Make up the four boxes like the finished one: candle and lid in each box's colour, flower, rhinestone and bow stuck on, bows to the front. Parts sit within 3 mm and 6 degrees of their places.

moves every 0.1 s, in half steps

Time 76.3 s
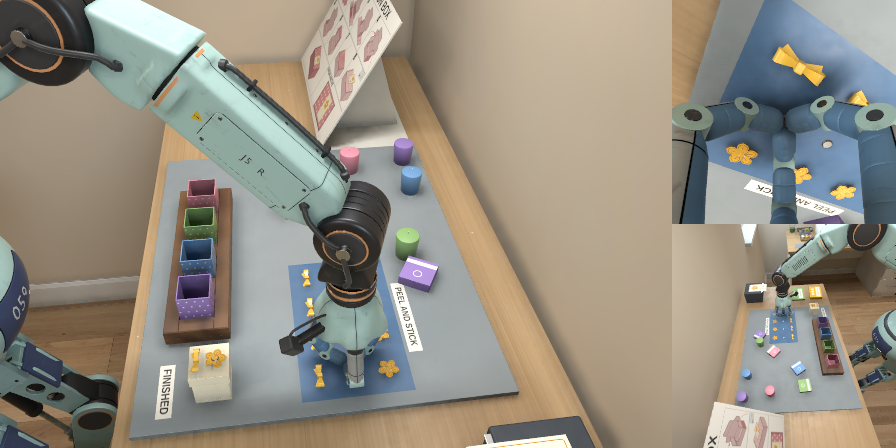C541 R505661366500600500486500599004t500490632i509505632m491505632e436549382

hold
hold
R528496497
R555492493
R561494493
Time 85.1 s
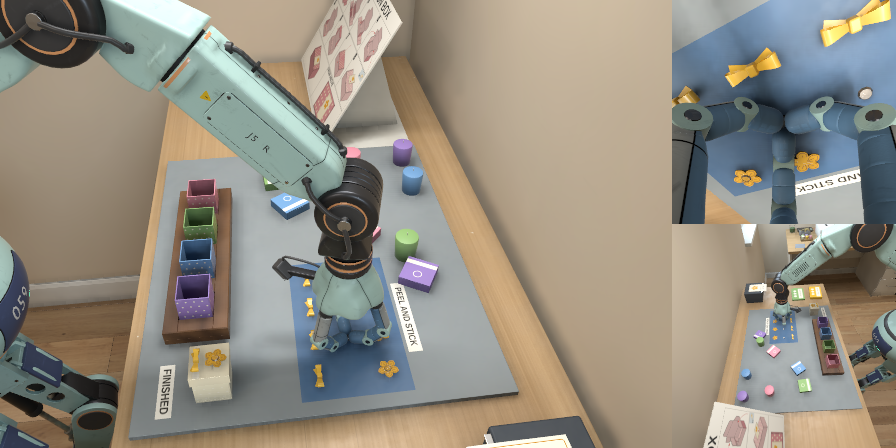C541 R504662378500600499573500569004t500490632i508505632m491505632e436547388

hold
hold
R500504500
hold
hold
R498502499
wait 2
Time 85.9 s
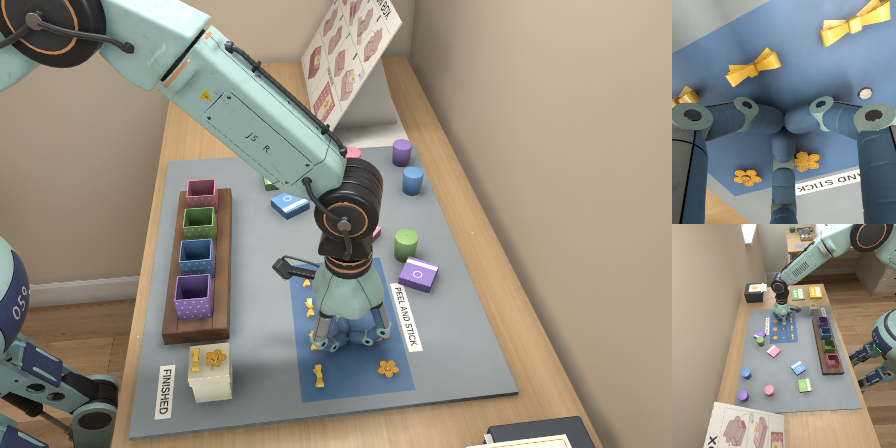C541 R504662378500600499573501569004t500490632i508505632m491505633e436547388

hold
R500500500
hold
R500498500
hold
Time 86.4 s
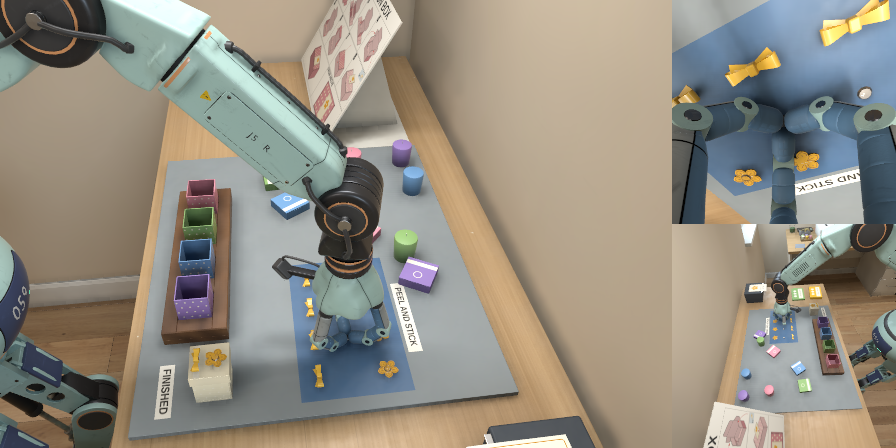C541 R504662378500600499573501569004t500490633i508505632m491505633e436547388

R500496500
R500496500t500511493m515492488
R500496500t500501502i499500502m501500502
R500498500t500502502i498499502m502499502
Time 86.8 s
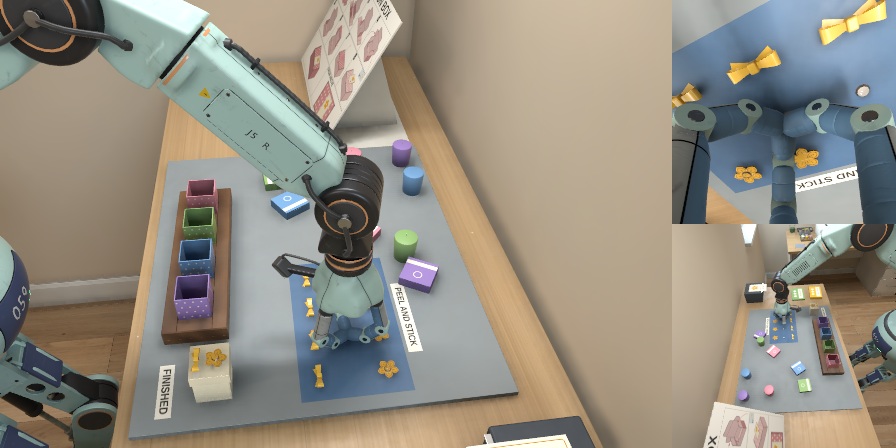C541 R504661378500600499573501569000t500493631i506503631m494503631e436547388

Rt500501500i499499500m502499500
Rt500508494i491495493m510494492
Rt500510492i488493490m513493489
R500496500t500505495i494497494m507496493
R500494500t500496499i503502499m497502498
